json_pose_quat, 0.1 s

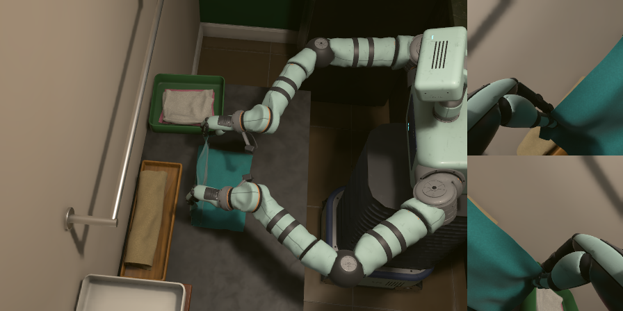R 718 27 119, 46 -4 -89, 89 -7 46, 0, tips 11 31 106, 15 40 105, 4 39 106. L 729 241 119, 46 -4 -89, -88 8 -46, 0, tips 13 -35 106, 20 -41 105, 2 -38 105. Base. Camera 584 797 1471, 3 -46 -89, -100 -9 2
{"right": {"position": [0.718, 0.027, 0.119], "rotation": [0.175, 0.715, 0.658, 0.159], "gripper": 0.000, "thumb": [0.011, 0.031, 0.106], "index": [0.015, 0.040, 0.105], "middle": [0.004, 0.039, 0.106]}, "left": {"position": [0.729, 0.241, 0.119], "rotation": [0.162, -0.656, 0.716, -0.176], "gripper": 0.000, "thumb": [0.013, -0.035, 0.106], "index": [0.020, -0.041, 0.105], "middle": [0.002, -0.038, 0.105]}, "base": [0.000, 0.000, 0.000]}

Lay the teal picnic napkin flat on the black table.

{"right": {"position": [0.698, 0.027, 0.112], "rotation": [0.176, 0.715, 0.657, 0.162], "thumb": [0.015, 0.052, 0.098], "index": [0.017, 0.029, 0.100], "middle": [0.004, 0.033, 0.103]}, "left": {"position": [0.709, 0.242, 0.112], "rotation": [0.164, -0.656, 0.715, -0.179], "thumb": [0.014, -0.056, 0.098], "index": [0.016, -0.028, 0.099], "middle": [0.004, -0.032, 0.102]}}
